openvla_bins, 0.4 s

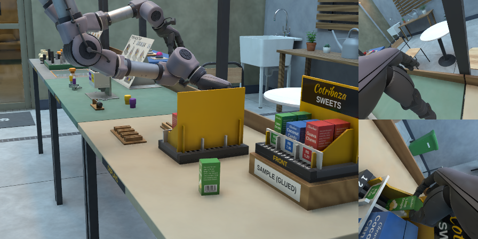R 144 -14 1436, 21 95 -23, 96 -17 21, 15, tips 15 25 124, 22 66 125, 5 45 63, -12 43 56, -28 40 51. L -13 -283 1932, 21 92 33, -40 39 -83, 96, tips 15 12 123, 26 -105 124, 5 -106 125, -16 -106 122, -40 -102 103. Base. Camera 460, 1 -97 -25

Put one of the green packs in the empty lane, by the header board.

128 128 128 128 128 128 45 126 118 130 129 137 130 128 128 128 128 128 128 128 128 128 128 128 128 128 128 128 255 128 128 128 128 128 128 128 128 128 128 128 128 128 128 128 128 128 128
